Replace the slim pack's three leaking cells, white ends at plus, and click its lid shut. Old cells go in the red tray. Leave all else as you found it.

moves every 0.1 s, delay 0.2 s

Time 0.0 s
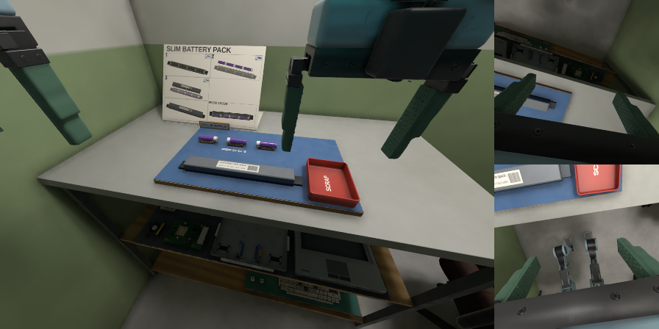C539 R531530291500600499599500488110e600499265 L442524290499600500401499512110e384487245 E507540

hold
B503497500
B512490500
B522482501
B529476501
B530475501
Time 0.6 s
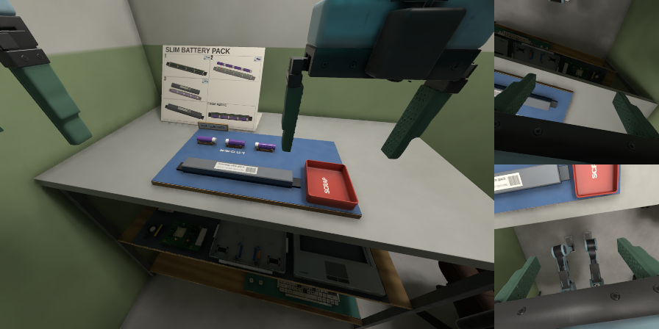C539 R531529291500600500599500488110e600500264 L443524290500600500401500512110e384488245 E507540

B525479500
B514487500
hold
hold
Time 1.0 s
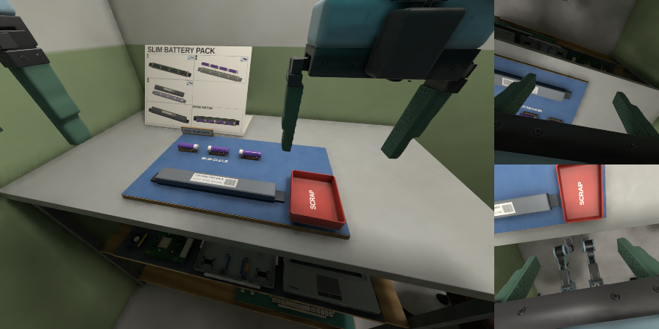C539 R531530291499600499599501488110e598499263 L442524290499600500401499512110e382487243 E507540

hold
hold
hold
hold
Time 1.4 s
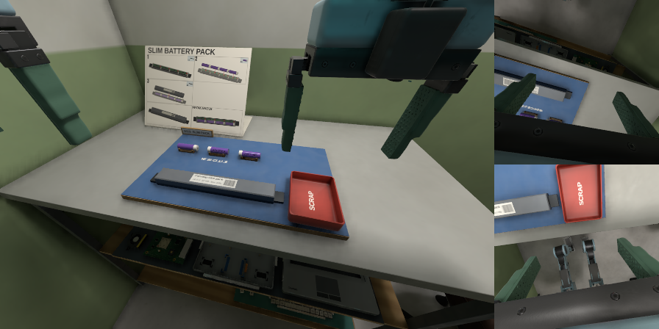C539 R531530291500600499599500488110e600499265 L443524290499600500401499512110e384487245 E507540

hold
hold
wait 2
L498500500
L496500499501500499500
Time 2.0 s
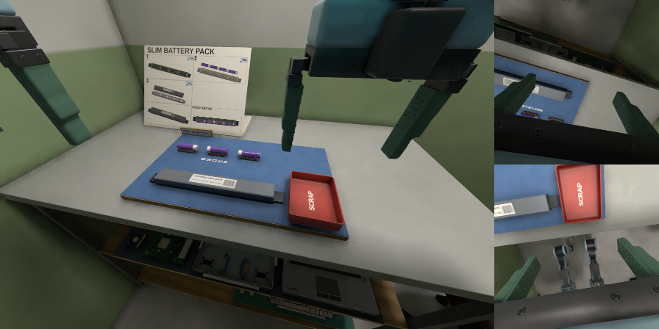C539 R531530291500600499599500488110e600499265 L442524290499600500401499512110e384487245 E507540

L493501499e494502491
L489502499502500498500e492502487
L487502498503500497500e489505484
L485503497503501496500e487508482
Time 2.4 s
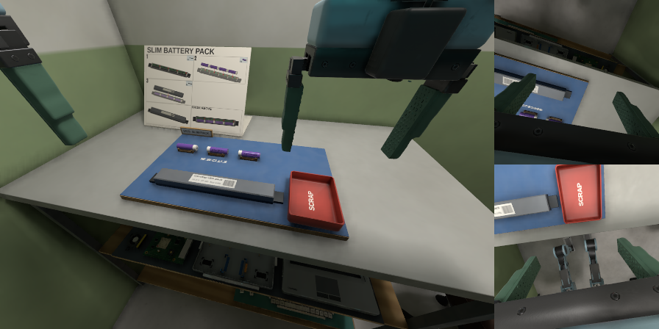C539 R531530291499600499599500488110e600499265 L441524290500600501401500512110e383488243 E507540

L483504496503501496500e486510481
L483505496504501495500e484512480
L483508496504502494500e483514479
L484510495504504494500e483517479
